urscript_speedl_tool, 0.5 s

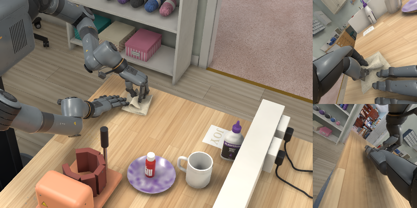R -147 1158 1214, 17 96 20, 67 -27 70, 29, tips 57 103 74, 33 143 97, 6 153 101, -22 145 96. L -16 1100 1273, 14 99 -4, -96 14 22, 0, tips 15 -37 123, 24 -53 125, 6 -52 125, -13 -48 121. Camera 1982, 3 66 75, 100 -5 0

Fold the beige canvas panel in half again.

speedl(in_tool([0.002, 0.000, 0.001, 0.00, 0.03, 0.01]), a=5) # right
rq_move(181) # right
set_thumb([0.000, 0.000, 0.000]) # right
set_index([0.000, 0.000, 0.000]) # right
set_middle([0.000, 0.000, 0.000]) # right
set_ring([0.000, 0.000, 0.000]) # right
speedl(in_tool([0.001, -0.053, -0.037, 0.00, -0.01, -0.03]), a=5) # left
rq_move(255) # left
set_thumb([0.000, 0.000, 0.000]) # left
set_index([0.000, 0.000, 0.000]) # left
set_middle([0.000, 0.000, 0.000]) # left
set_ring([0.000, 0.000, 0.000]) # left
